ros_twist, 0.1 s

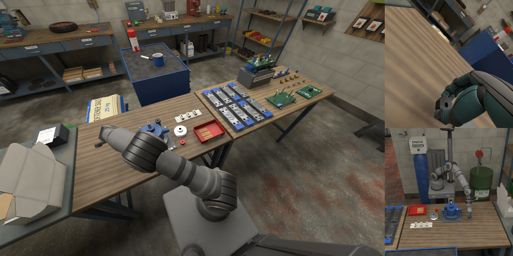R 550 292 42, 0 0 -100, 99 -13 0, 22, tips 13 20 105, 19 54 105, 5 56 106. Base. Camera 8 126 659, 56 -28 -78, -45 -89 0

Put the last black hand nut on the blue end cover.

twist: {linear: {x: 0.000, y: 0.000, z: 0.000}, angular: {x: 0.00, y: 0.00, z: 0.00}}
gripper: {position: 0.008}
thumb: {thumb_x: 0.000, thumb_y: 0.000, thumb_z: 0.000}
index: {index_x: 0.000, index_y: 0.000, index_z: 0.000}
middle: {middle_x: 0.000, middle_y: 0.000, middle_z: 0.000}
cmd_vel: {linear: {x: 0.000, y: 0.000}, angular: {z: 0.00}}
